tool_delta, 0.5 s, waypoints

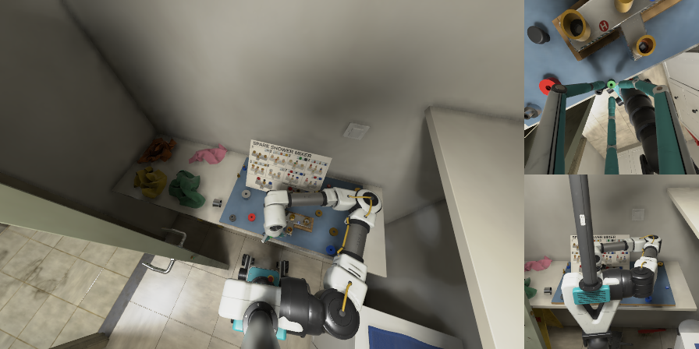R 45 916 188, 0 100 1, 26 0 -96, 31, tips 0 -22 199, 19 11 199, -19 11 199. Base. Camera 1833, 0 86 51, 100 0 0

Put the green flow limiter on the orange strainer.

R501499531500500500494t500503500i497498500m503498500 B500500500
